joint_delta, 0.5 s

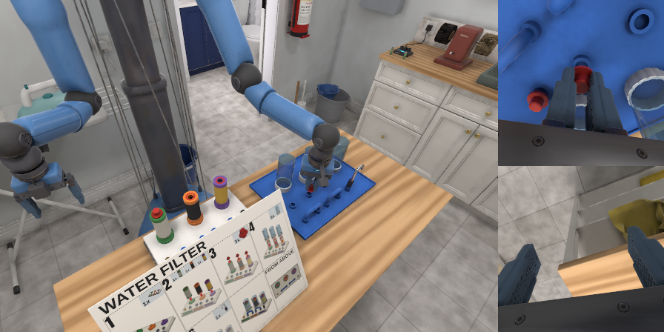R joints 25 -7 120 0 -113 -25, 352 -343 148, 0 0 -100, 0 100 0, 94. L joints 16 27 60 -4 -89 123, 556 372 62, -6 5 -100, -66 -75 0, 16. Torso joints 843. Base. Camera 973 -104 727, -63 35 -70, 47 88 2

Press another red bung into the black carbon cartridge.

R500500499500500500500 L445470696500343396484 B500500500
